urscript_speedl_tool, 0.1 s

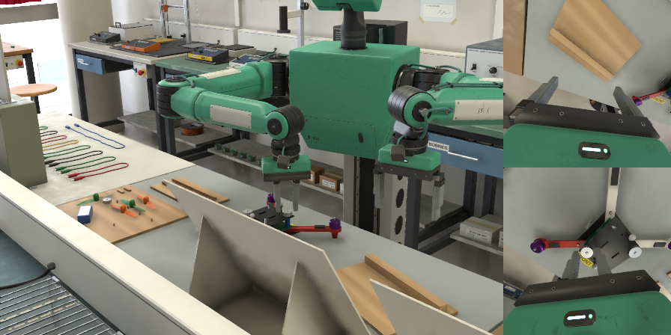R 63 596 1403, 0 100 0, -100 0 -7, 30. L 294 509 1171, 0 100 0, -79 0 61, 110. Base. Camera 680, -1 33 94, 100 4 0

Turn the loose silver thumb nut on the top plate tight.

speedl(in_tool([-0.004, -0.003, 0.015, 0.00, 0.03, -1.12]), a=5) # right
rq_move(184) # right
speedl(in_tool([0.000, 0.000, 0.000, 0.00, 0.00, 0.00]), a=5) # left
rq_move(0) # left
set_base([0.000, 0.000, 0.00])
